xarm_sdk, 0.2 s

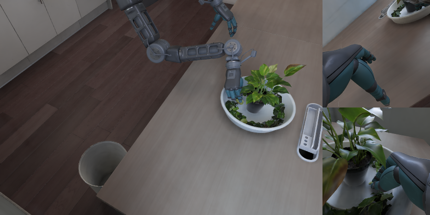R 683 -366 775, 46 -8 -89, 0 -100 9, 0, tips 15 39 125, 17 52 126, 6 44 74, -10 41 66. L 459 -17 854, 0 -2 -100, -99 10 0, 96, tips 15 12 123, 21 -106 124, 4 -106 125, -13 -107 122. Base. Camera 743 -1125 1558, -34 55 -77, 87 49 -4
right.set_servo_cartesian([683.0, -365.7, 775.2, 174.1, -27.1, 2.4])
right.set_gripper_position(0)
right.move_thumb(14.8, 39.1, 125.0)
right.move_index(16.9, 52.3, 125.9)
right.move_middle(6.0, 43.8, 74.1)
right.move_ring(-10.2, 40.6, 66.1)
left.set_servo_cartesian([459.3, -17.3, 853.7, -179.9, -0.9, -96.0])
left.set_gripper_position(850)
left.move_thumb(15.0, 12.0, 123.1)
left.move_index(21.1, -105.6, 124.2)
left.move_middle(4.0, -106.2, 125.3)
left.move_ring(-12.6, -106.9, 121.5)
base.move(0.0, 0.0, 0.0)

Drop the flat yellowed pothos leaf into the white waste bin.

right.set_servo_cartesian([683.0, -364.3, 780.3, 173.9, -28.2, 3.0])
right.move_thumb(15.3, 41.1, 123.6)
right.move_index(16.7, 49.9, 124.3)
right.move_middle(6.0, 43.8, 71.1)
right.move_ring(-10.2, 40.6, 63.1)
base.move(-0.1, 0.0, 0.0)
